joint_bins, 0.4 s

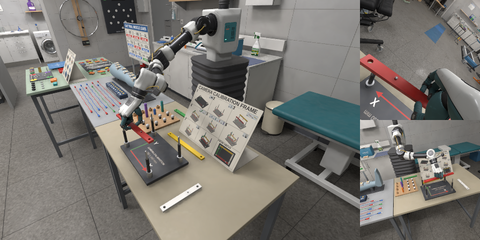R joints 7 61 72 28 -70 64, 375 -729 1000, 0 0 -100, 29 -96 -1, 10, tips 17 29 107, 18 63 108, 6 44 64, -10 41 58, -20 38 54. Torso joints 449. Base. Camera 1117 -835 1466, -78 35 -52, 43 90 -4

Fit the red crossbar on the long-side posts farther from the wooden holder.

150 110 103 104 126 128 0 128 128 128 128 128 128 128 128 128 128 128 128 128 128 128 128 128 128 128
